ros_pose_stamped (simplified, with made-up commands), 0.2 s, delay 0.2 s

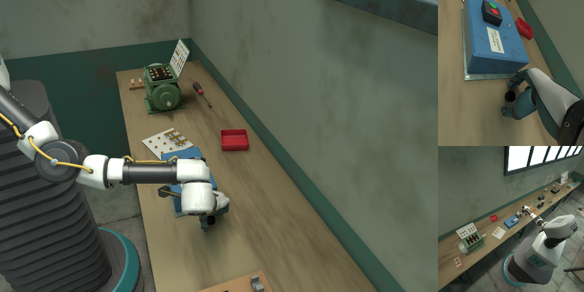R 461 -500 16, 0 0 -100, 76 65 0, 52, tips 15 13 124, 23 80 125, 7 80 125, -10 40 65, -22 40 58. Base. Camera 191 -1047 747, 39 70 -60, 87 -50 -1
pose: {position: {x: 0.4611, y: -0.4995, z: 0.0159}, orientation: {x: -0.420, y: -0.908, z: -0.001, w: 0.002}}
gripper: {position: 0.0522}
thumb: {thumb_x: 0.0147, thumb_y: 0.0130, thumb_z: 0.1242}
index: {index_x: 0.0233, index_y: 0.0800, index_z: 0.1253}
middle: {middle_x: 0.0066, middle_y: 0.0803, middle_z: 0.1253}
ring: {ring_x: -0.0102, ring_y: 0.0404, ring_z: 0.0652}
little: {little_x: -0.0219, little_y: 0.0398, little_z: 0.0578}
base: {forward: 0.0000, left: 0.0000, turn_left: 0.000}

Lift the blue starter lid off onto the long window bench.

pose: {position: {x: 0.4613, y: -0.5007, z: 0.0505}, orientation: {x: -0.466, y: -0.885, z: -0.004, w: -0.004}}
gripper: {position: 0.0524}
thumb: {thumb_x: 0.0149, thumb_y: 0.0127, thumb_z: 0.1242}
index: {index_x: 0.0233, index_y: 0.0804, index_z: 0.1258}
middle: {middle_x: 0.0066, middle_y: 0.0801, middle_z: 0.1252}
ring: {ring_x: -0.0103, ring_y: 0.0403, ring_z: 0.0655}
little: {little_x: -0.0212, little_y: 0.0395, little_z: 0.0591}
base: {forward: 0.0000, left: 0.0001, turn_left: 0.000}
